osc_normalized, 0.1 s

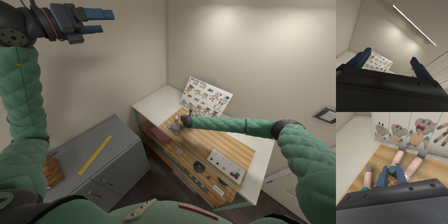R 833 -111 862, 81 -4 -58, -4 -100 0, 21. L 579 248 1558, 76 -64 -7, -58 -73 37, 110. Base. Camera 143 8 1619, 69 5 -72, 7 -100 0

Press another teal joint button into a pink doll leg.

[0.020, 0.006, -0.018, 0.009, 0.003, -0.002, 1.00, 0.000, 0.000, 0.000, 0.000, 0.000, 0.000, -1.00, 0.000, 0.000, 0.000]
